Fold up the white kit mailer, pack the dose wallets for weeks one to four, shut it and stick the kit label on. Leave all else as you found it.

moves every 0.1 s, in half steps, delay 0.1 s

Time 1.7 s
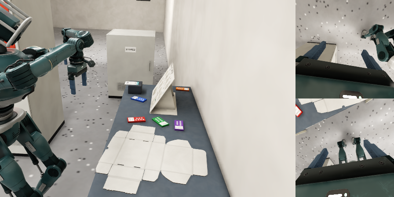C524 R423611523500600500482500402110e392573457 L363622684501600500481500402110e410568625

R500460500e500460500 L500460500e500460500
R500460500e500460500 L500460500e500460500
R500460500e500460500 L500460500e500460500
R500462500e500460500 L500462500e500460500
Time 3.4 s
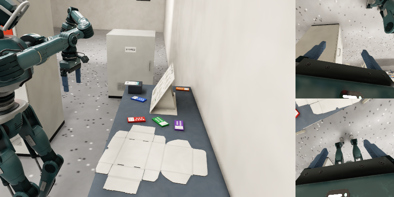C524 R419605510501600500482500402110e388562443 L355580691459591503468489406110e411555626

R478546430 L494326500492504582500
R478548430 L509320486492496585500
R478546430 L529324470493486586500
R478546430 L548330455492476587500
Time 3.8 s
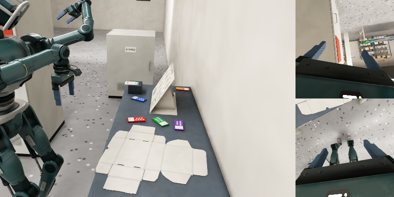C524 R414615495500600500482500402110e379569429 L353544691415553501479467408110e410559631

R477546431 L568338441493464586500
R477546431 L586350431496456583500
R478548430 L602370418496446578500
R478548430 L617388409499438572500
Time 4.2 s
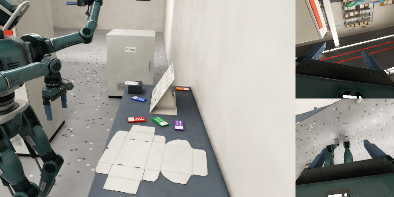C524 R409625480500600500482500402110e366575418 L367510680403494478523463410110e407564638

R478546433 L629412398507430562500
R477546431e439510470 L636434391514424556500
R478548430 L640460383523420542500
R479544434 L640484380533418529500
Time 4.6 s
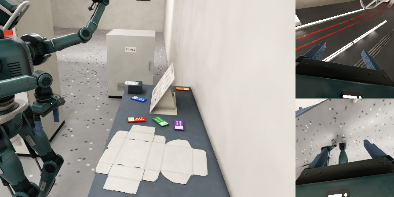C524 R405634467500600500482500402110e353579411 L389491661431459441569485429110e402565645

R486528459 L637508377543416517500
L634528377552418506500
L630550381562424493500e502486493
L622568388571430485500
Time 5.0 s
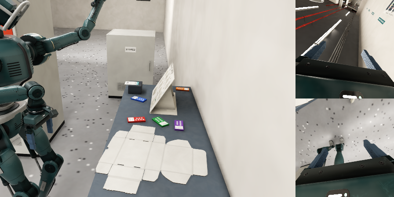C524 R401642456500600500482501402110e344581408 L422490632492476403599513489110e399563648

L615584395581438479500
L606596406589450472500
L596610418593462468500e506498495
L586620428597474466500e504506496
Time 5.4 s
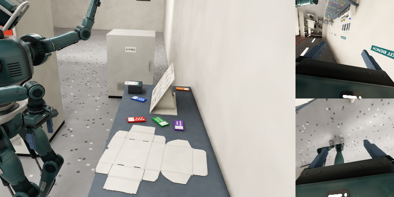C524 R401641457500600500482500402110e344581408 L446507609537529412593490535110e401561645

L570630440597490466500
L557636447599504468500
L541644456597516475500
L527648464593528482500
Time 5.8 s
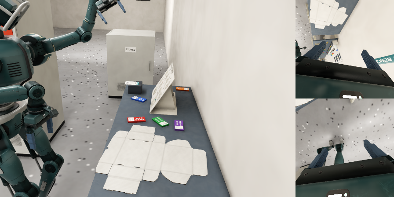C524 R401641457500600500482500402110e344581408 L462534596557567453581445519110e403564643

L511652473587538490500
L496656481581546495500
L481658488573554505500
L469658491565558513500
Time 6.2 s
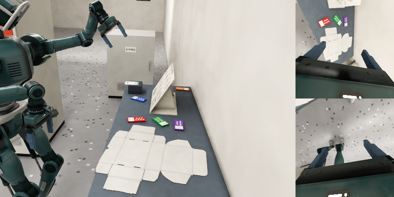C524 R401641457500600500482500402110e344581408 L466567589557581488572443460110e404572644

L456656497555562520500
L443654501544564527500
L429646506534564531500
L421642506527564535500
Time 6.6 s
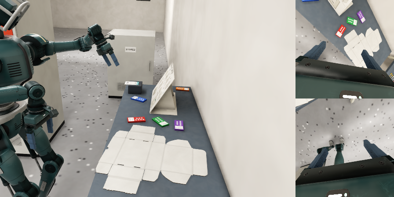C524 R401641457500600500482500402110e344581408 L457601588544590501547478414110e400582648

L413632507519560537500
L406624508513558540500
L402614510507554540500
L408598510503548538500
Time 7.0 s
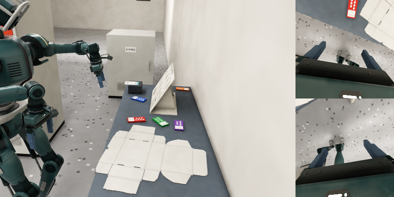C524 R401641457500600500482500402110e344581408 L439630590519598502505501400110e393589654

L442558505501528524500
L480520502500510508500
L499500501
hold
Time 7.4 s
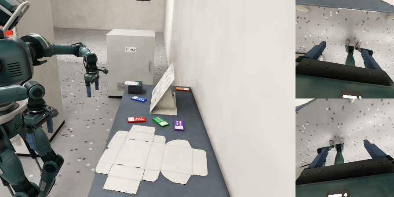C524 R401641457500600500482500402110e344581408 L426644591501600501482501402110e389592657

hold
hold
L501500499
L501500499
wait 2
B503500500
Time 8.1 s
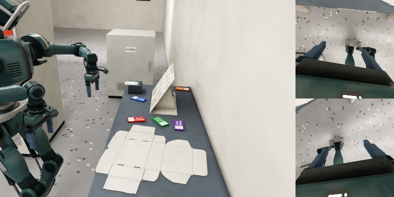C524 R401641457500600500482500402110e344581408 L426644591501600501482501402110e390592657

B511499500
B522498500
B534497500
L504502499 B544497500
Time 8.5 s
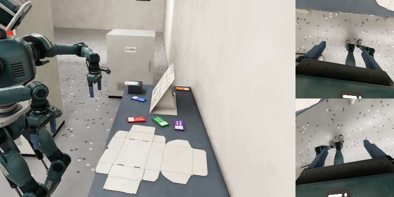C524 R407641455501600500482500402110e349581407 L432643590502600501482501402110e394592656

B553497500
B560496500
B564495500
B566495500
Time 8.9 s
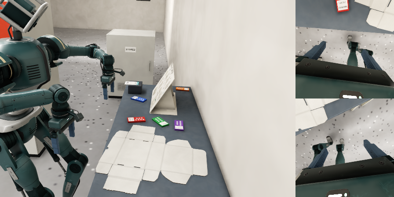C524 R430641449500600500482500402110e370581401 L455644584502600501482501402110e415592650

B565495501
B562496501
B559496500
B552496500
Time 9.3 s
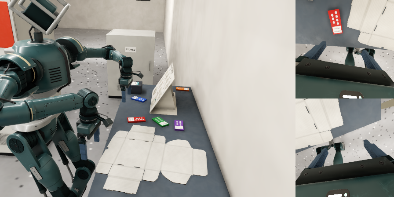C524 R457641442500600500482500402110e397581394 L482644577501600501483501402110e442592643

B544496500
B533498500
R497498500 B522499500
B511499500
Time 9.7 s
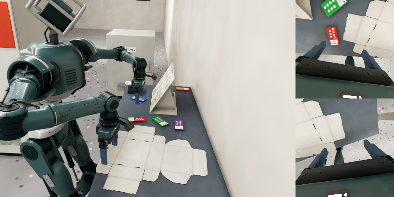C524 R474642438500600500482500402110e416581389 L499644572501600501483501402110e461592638

hold
hold
hold
hold
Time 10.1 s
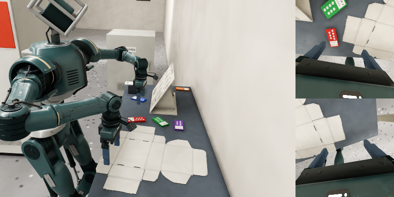C524 R475641437500600500482500402110e419581388 L500644572502600501482501402110e464592637

hold
hold
R514532512500500500476 L508528485499500501476
R526564522503500500500 L515558469496500501500
